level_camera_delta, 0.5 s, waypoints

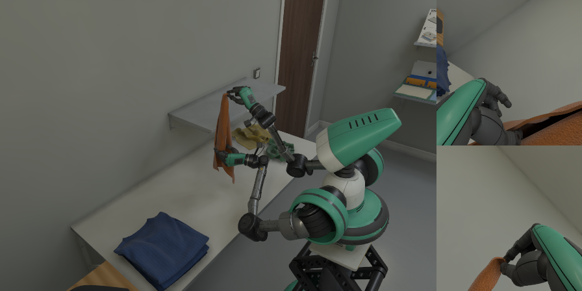R 41 554 1340, -71 15 68, -11 -99 11, 0, tips 16 40 124, 17 53 126, 6 45 63, -10 43 56, -22 42 51. L -5 813 1286, -64 -14 76, 77 0 64, 25, tips 15 -20 125, 15 -75 126, 6 -43 74, -10 -40 66, -22 -39 60. Base. Camera 1170, -1 53 85, 100 2 0

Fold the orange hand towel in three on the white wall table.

R500500500t503525489i505471486m500500500r500500500l500500500 L505500504500500500486t500491500i500512500m500499500r499500500l500500500 B500500500
